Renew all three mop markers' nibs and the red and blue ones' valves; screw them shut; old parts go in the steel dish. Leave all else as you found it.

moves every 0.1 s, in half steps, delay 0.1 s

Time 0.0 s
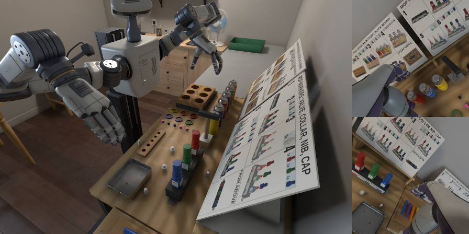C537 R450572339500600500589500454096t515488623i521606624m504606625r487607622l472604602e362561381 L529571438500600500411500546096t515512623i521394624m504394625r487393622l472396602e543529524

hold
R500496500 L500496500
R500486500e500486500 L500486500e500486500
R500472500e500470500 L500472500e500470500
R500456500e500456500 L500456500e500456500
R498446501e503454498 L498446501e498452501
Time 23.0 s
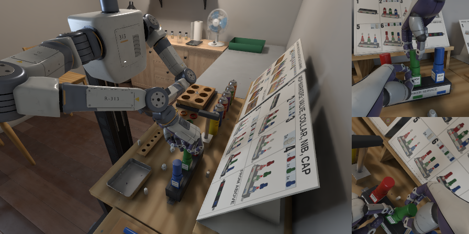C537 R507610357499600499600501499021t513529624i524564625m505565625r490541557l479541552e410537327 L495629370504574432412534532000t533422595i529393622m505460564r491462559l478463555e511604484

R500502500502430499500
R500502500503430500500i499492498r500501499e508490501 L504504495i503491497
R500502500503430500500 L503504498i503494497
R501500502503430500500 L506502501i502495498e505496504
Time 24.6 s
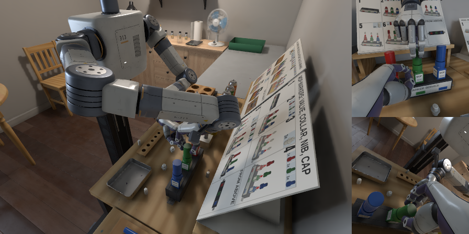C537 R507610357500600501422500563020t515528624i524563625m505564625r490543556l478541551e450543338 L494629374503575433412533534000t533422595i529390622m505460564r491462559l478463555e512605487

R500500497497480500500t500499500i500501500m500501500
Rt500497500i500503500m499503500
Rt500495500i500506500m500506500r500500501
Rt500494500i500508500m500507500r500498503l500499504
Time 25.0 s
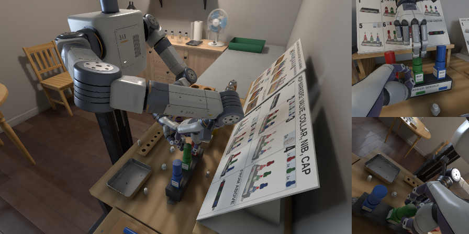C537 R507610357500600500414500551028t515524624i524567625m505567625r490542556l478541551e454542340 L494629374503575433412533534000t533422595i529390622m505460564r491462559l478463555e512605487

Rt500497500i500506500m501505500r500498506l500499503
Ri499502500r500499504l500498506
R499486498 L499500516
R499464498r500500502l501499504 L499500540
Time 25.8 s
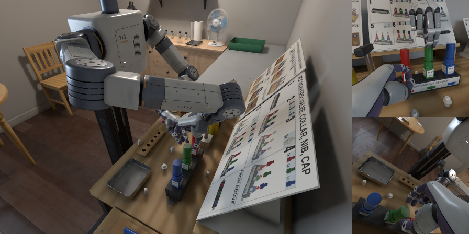C537 R507603358500600500422500563036t515521624i523572625m506572625r490541564l479539559e452539339 L497629388503575433412534534000t533422595i529390622m505460564r491462559l478463555e515605498

R508488514502606499500r500500502e433498466 L532500522
R508492514502612499500e423492466
R509492516502612499500e414490467
R507494517502612499500e409490471 L500500500
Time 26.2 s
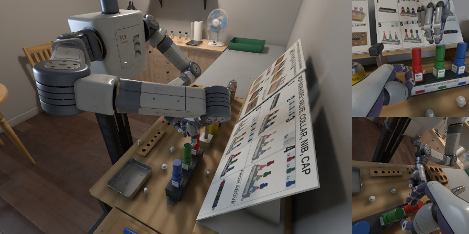C537 R509601360500600499481501598036t515521624i523572625m506572625r490540566l479539559e440538333 L502629393503575433412533534000t533422595i529390622m505460564r491462559l478463555e519603506

R508492519502614499500e407486475
R507496517502614499500e414482482
R507496517502606499500
R506498515500590497500e451468495
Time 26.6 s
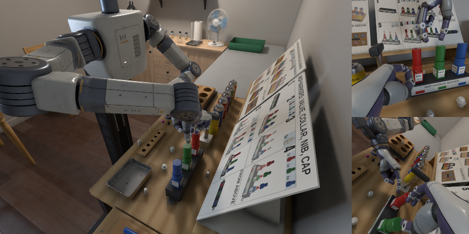C537 R510600363499600500554501584036t515521624i523572625m506572625r490540566l479539559e424535328 L502629393503574433412533534000t533422595i529390622m505460564r491462559l478463555e519603506

R508498514500580497500e470456502
R506498513499574498500
R505500511500570500500e493468505
R505500511500566500500e498488501
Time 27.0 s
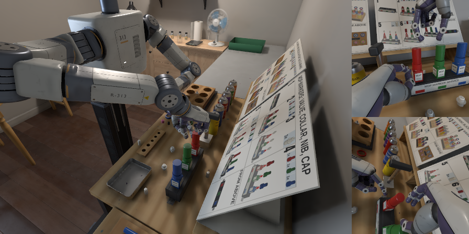C537 R511600366500600499589501545036t515521624i523572625m506572625r490540566l479539559e417528328 L502629393503575433412533534000t533422595i529390622m505460564r491462559l478463555e519603506

R505502511500568500500
R505502511500570500500
R508498511500574500500
R509498513499580498500
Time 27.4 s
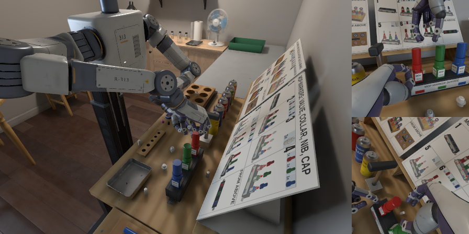C537 R512600368499600500600501502036t515521624i523572625m506572625r490540566l479539559e418526329 L502629393503575433412533534000t533422595i529390622m505460564r491462559l478463555e519603506

R510500515499594498500e574494515
R509502516500604500500e600490528
R510504518500612500500e618490540
R511506519500614500500e626500551
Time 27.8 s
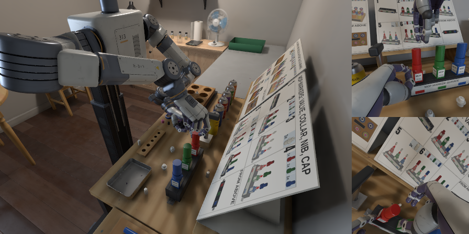C537 R514600371500600501582500442036t515521624i523572625m506572625r490540566l479539559e431525331 L502629393503575433412533534000t533422595i529390622m505460564r491462559l478463555e519602506

R511508519498612501500e623508558
R510512518498606501500e609514558
R504514512500584503500e579516547
R500512507500558503500
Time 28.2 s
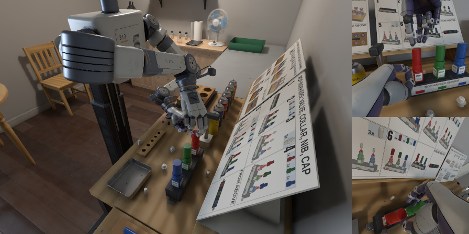C537 R516602374501600500523500403036t515521624i523572625m506572625r490540566l479539559e453526341 L502629393503575433412533534000t533422595i529390622m505460564r491462559l478463555e519602506

R500506503501530502500
hold
hold
hold
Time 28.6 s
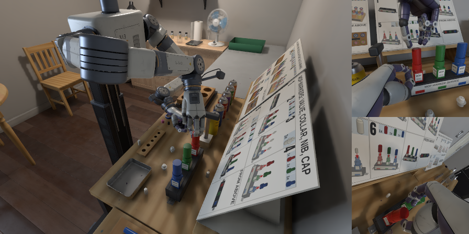C537 R516603375500600500505500400036t515521624i523572625m506572625r490540566l479539559e459529345 L502629393503575433412533534000t533422595i529390622m505460564r491462559l478463555e519602506

R500514500 L500500497
R500526500 L501500494
R500534500 L501500492
R502532499 L501500492
R500526500 L500500493
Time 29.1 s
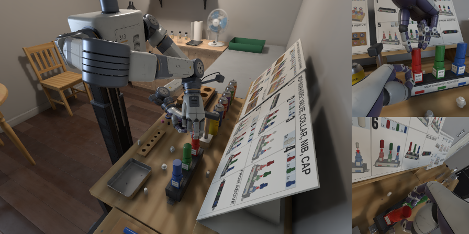C537 R516606375500600500505500400036t515521624i523572625m506572625r490540566l479539559e460531345 L502629392503575433412533534000t533422595i529390622m505460564r491462559l478463555e519603505

R500518500 L498500494
R500508500 L500500493
R500504500t500505500i500495500m500496500 L500500493
L500500493
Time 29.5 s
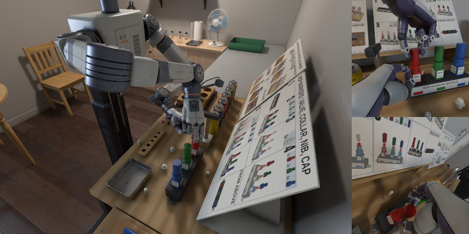C537 R516610375500600500505500400036t515521624i523572625m506572625r490540566l479539559e460533345 L502629390503575433412533534000t533422595i529390622m505460564r491462559l478463555e519603504

R500502500i500495500m500496500 L500500493
R500502500500498500500t500504500i500495500m500496500 L501500492
Ri500495500m500496500 L500500490
R499500498500498500500t500499500i500497500m500496500 L499500488
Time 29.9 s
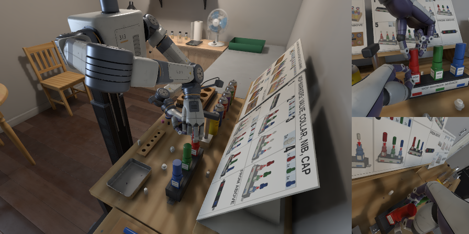C537 R516611375500600500505500400025t515526624i523566626m506567625r490540566l479539559e460533345 L502629389503575433412533534000t533422595i529390622m505460564r491462559l478463555e518603503

R500500500500498500500t500501500m501500500 L500500490
Rt501507499i499495499m500498499r500500499 L505502489
R500502500500494500500t501514497i499491498m500494498r500500497l500500498 L509502492i503499499
R500502500500480500500t501516495i499489496m499491496l501500497 L513504494
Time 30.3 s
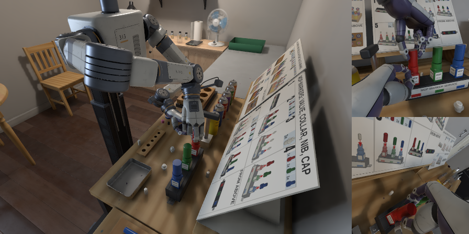C537 R516611375500600500506500400024t515527624i524566626m507566625r490540566l479539559e460533345 L502629388504574433412534533000t533422595i526391622m505460564r491462559l478463555e518603502

R500500500500458500500i498488496r500500497e479484488 L513504494i504497499
R502500499501426502500i498488496m499492497r500500497l501501497
R500500500501398502500t500513496r500500497e429476457 L507506493i503494498
R499500498500382500500t498512496r500500497l500500498 Li502494498
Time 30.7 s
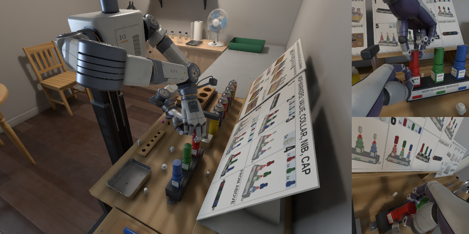C537 R516611375500600500539500408020t517530624i524566626m506565625r490540561l479540555e452530340 L504629388504574432412534533000t533422595i529396623m505460564r491462559l478463555e518603502

R497500500502376499500r500500497l500500498e394484449
R498500501500374500500 Li501490497
R498500501500378500500e411480470 Li500489496
R500500503502396499500r499501498l500501499 Li500488496
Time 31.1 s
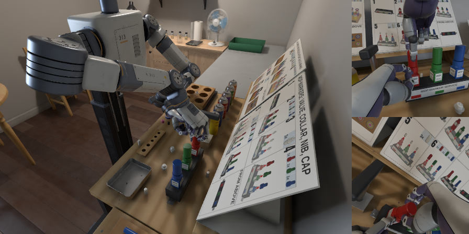C537 R516611374499600500590500456020t517530623i524566626m505565625r490540558l479540553e438528333 L503629387503574432412535533000t533422595i532398623m505460564r491462559l478463555e518603502

R498500501503416500500e470460499 Li499488496
R500502503503428500500e499444513 Li499487496
R498500501503436500500r500501499l500501499 L510504498i498486495
R500500500502446499500e513464515 Li498485495
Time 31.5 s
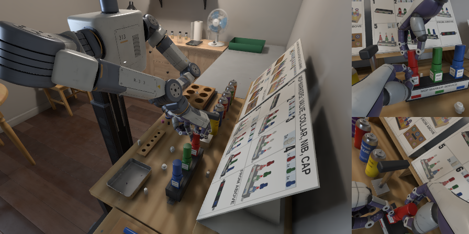C537 R516611375499600500599501516020t513530623i524565626m505566625r490541557l478541552e431521332 L503629388503574432412535534000t533422595i532398623m505460564r491462559l478463555e518603502

R502500499500452500500e494512495 L510504500i497484494
R502500499500456500500t503514497i498490497m501492497r500502499 L507504500i496483494
R499500498500456500500e475576474 L506502498i497484493
R499500498502456499500 L501502502i500499499
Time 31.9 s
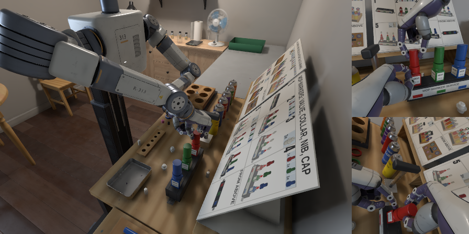C537 R516611375500600499588501548021t513529624i524564625m506565625r490542556l478542551e432520333 L504629388504574433412534533000t533422595i527384619m505460564r491462559l478463555e519603503

R499500498501446502500 L497500509i502508503
R500500500500430500500 L494500516i502509504e504496509
R501500502500418500500 L495500518i501506503
R503500500502404499500 L499500516
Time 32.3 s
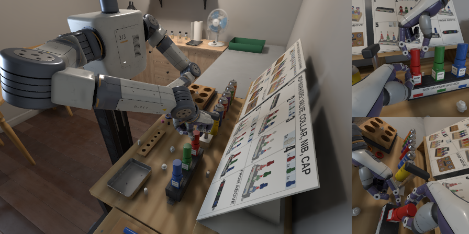C537 R516610374499600499565501576021t514528624i524564625m506564624r490543556l478542551e430534330 L503629389503575433412533534000t533422595i528387620m505460564r491462559l478463555e519603504

R502500499500388500500 L499502513
R500500500500380500500t502516495m500494498e594526537
R501500502500376500500 L498500504
R501500502500376500500e602502556
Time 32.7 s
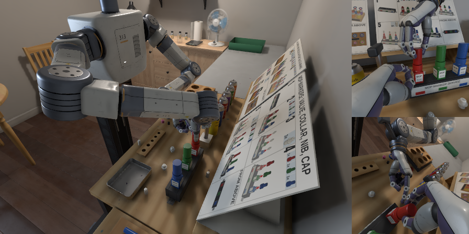C537 R516610374500600500501500600021t514528624i524564625m506564625r490543556l478542551e443542334 L503629392503575433412533534000t533422595i528390621m505460564r491462559l478463555e519602506

R501500502498378501500
R502498499496392501500
R502498499497410502500t501513496i499492498m500495498e558494545
R499500498498444501500t501506499i499497499m500498499
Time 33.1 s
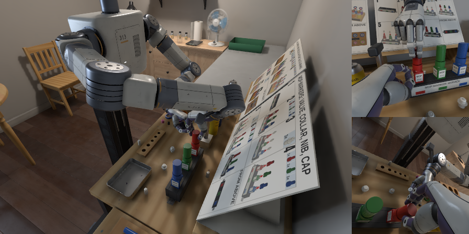C537 R516610375501600501429500571021t515529624i524564625m506564625r490543556l478542551e460543344 L503629392503575433412533534000t533422595i528390621m505460564r491462559l478463555e519603506

R499500498498474501500t500499500i500501500m500501500
R499500498497492500500t500497500i500503500m500503500
Rt500496500i500504500m500505500
Rt500494500i500507500m500507500r500498504l500499503
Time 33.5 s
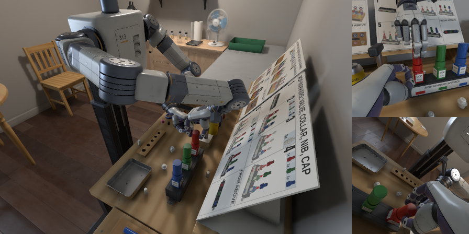C537 R516610375500600500414500550026t515526624i524567626m506567625r490543556l478542551e464542348 L503629392503575433412533534000t533422595i528390621m505460564r491462559l478463555e519602506

Ri500505500m500504500
Rt500498500r500498507l501498506
R502492499r500500504 L497498507
R500474500r500500503l500500503 L489496522500502503500
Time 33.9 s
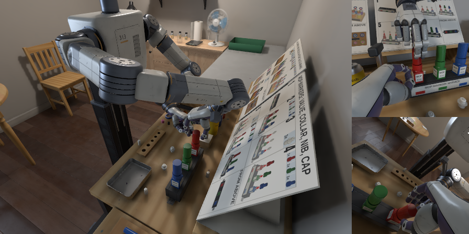C537 R516610375500600500414500550036t515521624i524572626m506572625r490541560l478540555e464542348 L503629392503575433412533534000t533422595i528390621m505460564r491462559l478463555e519602506

R500462500500512500500r500500502l500500502 L485486545499506506500
R498466501500536500500r500500502e477482482 L489466571501512509500e526472569
R500482500500564500500r500500502e462490470 L503446588501514512500e542448592
R500492500500588500500l501500501e444496458 L520432596500518514500e549424612
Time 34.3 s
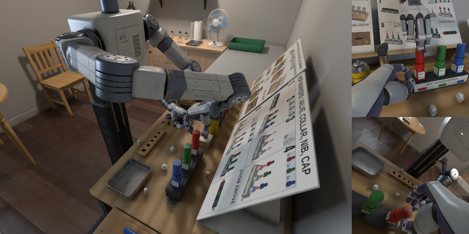C537 R516604375500600500422500562036t515521624i524572626m506572625r490541565l478539559e461539345 L501625402497575434412530538000t533422595i528390621m505460564r491462559l478463555e524598518

R502496499502600499500r500499501e430500451 L535424595500520517500e546404626
R499496498502604499500 L545418593501522516500e538384632
R499496498502606499500 L550416589503522518500e525368634
R498496501502606499500 L555418586501524519500e505356630
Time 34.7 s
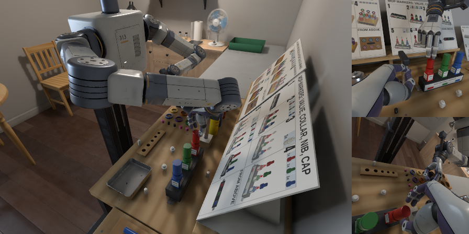C537 R516603374500600499477501597036t515521624i524572626m506572625r490540566l479539560e446538336 L507610420480574435415521549000t533422595i528390621m505460564r491462559l478463555e531577542

R498496501502602499500 L559418581501522519500
R498496501502592499500 L556426570500520517500
R500498500502582499500e439476482 L551434559500518514500
R500498500500570497500 L547442550499516513500
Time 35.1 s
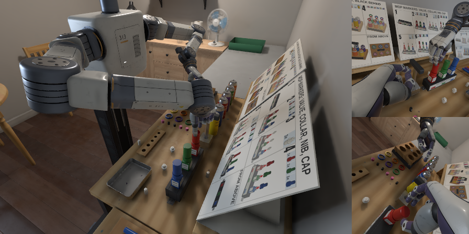C537 R516603375499600500535500594036t515521624i524572626m506572625r490540566l479539560e434536331 L515597434465572440421512560000t533422595i528390621m505460564r491462559l478463555e529558559

R500498500500562500500 L545448544501512512500
R500498500500554500500e478462500 L541456537500510510500
R500498500500552500500 L540460536501510509500
R500498500500554500500 L540460533500510507500
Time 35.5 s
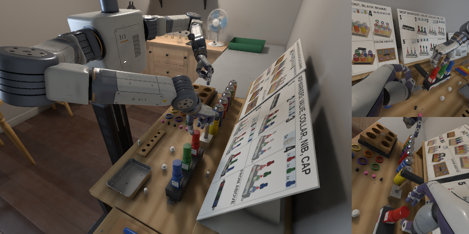C537 R516602375500600500571500570036t515521624i524572626m506572625r490540566l479539560e427530330 L524587443455568443425506566000t533422595i528390621m505460564r491462559l478463555e523543569

R500498503500556500500e496456508 L538462530500510507500
R500498503500558500500e495478503 L538464527500508507500
R498500501500562500500e492512496 L537466525500508507500
R500500500500570500500e493544490 L533476516500508507500
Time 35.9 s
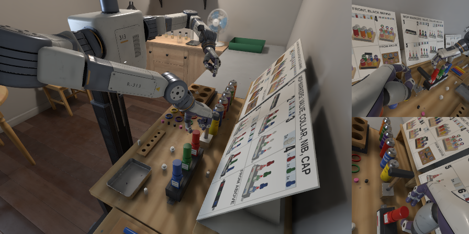C537 R516602375500600500592500540036t515521624i524572626m506572625r490540566l479539560e426522331 L531579450448566446429503571000t533422595i528390621m505460564r491462559l478463555e519541573

R502498496500580500500e503554491 L529488504
R503496498500588500500 L522496497500504503500
R503496498499598498500
R503498500499602498500
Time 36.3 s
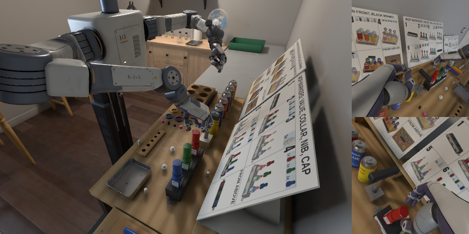C537 R515602375499600501599501490036t515521624i524572626m506572625r490540566l479539560e426530329 L537576451444564448432500573000t533422595i528390621m505460564r491462559l478463555e520541572

R501500502500606500500e589502530
R501502502498606501500
R501504502498608501500e605492549
R500504500500608503500e598494553 L502500499e500508500
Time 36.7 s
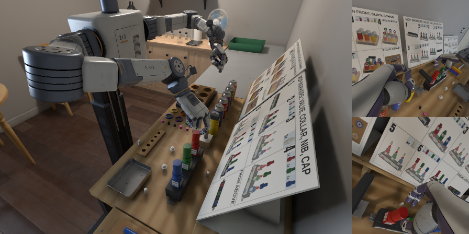C537 R516601375501600501570500429036t515521624i524572626m506572625r490540566l479539560e441531334 L537576452444564448432500574000t533422595i528390621m505460564r491462559l478463555e520541572

R500502500500606503500
R498504501500598503500e573506549
R500504503500580503500e558486545
R500502500500554503500e540474536
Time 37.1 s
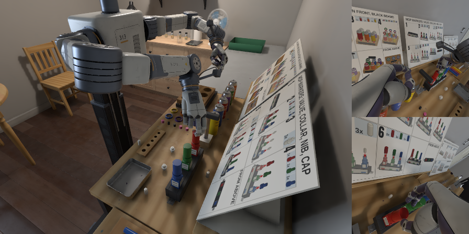C537 R516602375501600500501500400036t515521624i524572626m506572625r490540566l479539560e460531345 L538576451444564448432500574000t533422595i528390621m505460564r491462559l478463555e520542572

R500500500500526503500
hold
hold
R500500500500500500500
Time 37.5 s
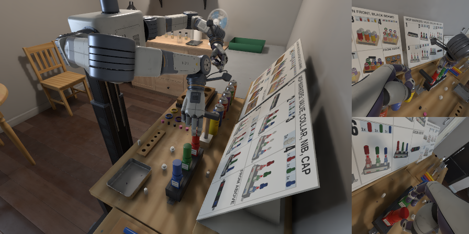C537 R516602375500600500484500401036t515521624i524572626m506572625r490540566l479539560e462529347 L538576451444564448432500574000t533422595i528390621m505460564r491462559l478463555e520542572

R500500500
hold
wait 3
L498502501
hold
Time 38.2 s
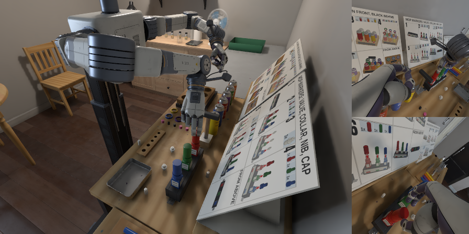C537 R516602375500600500484500401036t515521624i524572626m506572625r490540566l479539560e462529347 L537576451444564448432500574000t533422595i528390621m505460564r491462559l478463555e520542572

hold
hold
R500512500
R500524500
R500534500
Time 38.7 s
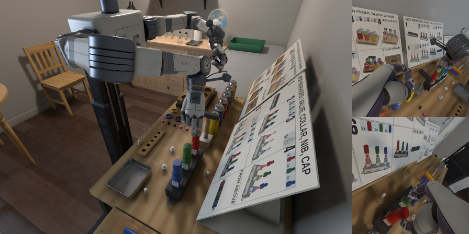C537 R516604375500600500484500401036t515521624i524572626m506572625r490540566l479539560e462529347 L537576452444564448432500574000t533422595i528390621m505460564r491462559l478463555e520542572

R503532500
R501526502
R500518500
hold
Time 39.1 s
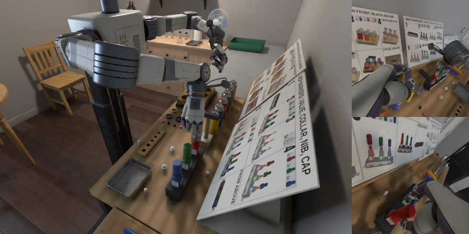C537 R516609375500600500484500401036t515521624i524572626m506572625r490540566l479539560e464533348 L537576452444564448432500573000t533422595i528390621m505460564r491462559l478463555e520542572

R500504500t500505500i500494499m500496500
R500502500i500494499
R500502500500498500500i500495500m500496500
Rt500504500i500497500m500496500
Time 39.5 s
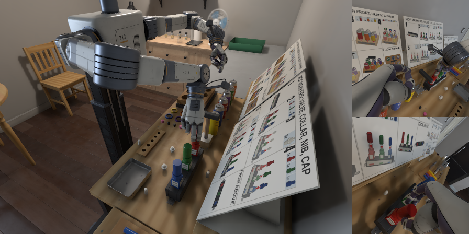C537 R516610375500600500484500401027t515525624i524567625m506568625r490540566l479539560e464533348 L537576452444564448432500574000t533422595i528390621m505460564r491462559l478463555e520542572

R500500500500498500500i500497500m500496500
Rt500499500i500496500m500496500
R500500500500494500500t500501500i500501500m499500500
R500500500500472500500t501508498i499499499m500498499r500500499l500500499e486484490
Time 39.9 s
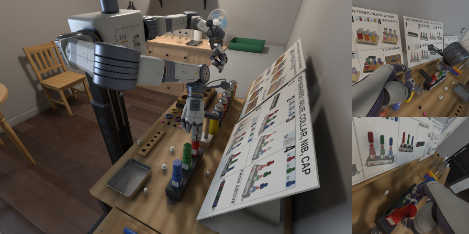C537 R516610375500600500485500401024t515525625i524564625m506565625r490540566l479539560e464533348 L537576452444564448432500574000t533422595i528390621m505460564r491462559l478463555e520542572

R500500500500446500500t501516496i499495498m500496498r500500497l500500497
R499498498500418500500t501518495i499492498m500493497
R497498500502400499500r500500497l501500497e437478459 L499498498
R499498498502388499500t501515496m500492497r500500497
